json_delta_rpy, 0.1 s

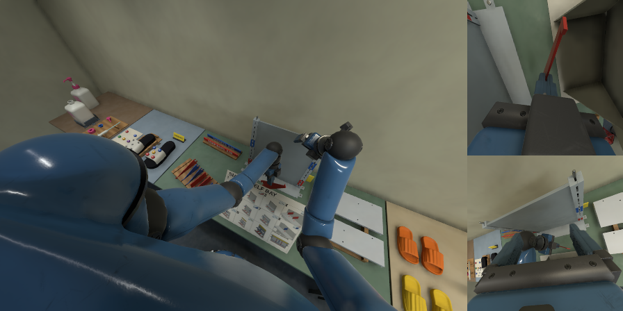R 598 -29 459, 60 24 -76, -5 -94 -33, 94. L 568 57 145, -20 -18 -96, -92 37 13, 2. Base. Camera 97 36 926, 54 29 -79, 48 -88 0

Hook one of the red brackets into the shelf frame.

{"left": {"position": {"x": 1.5, "y": -7.8, "z": -1.1}, "rotation": {"roll": 0.8, "pitch": -1.8, "yaw": -3.3}, "grip": 0.00}}
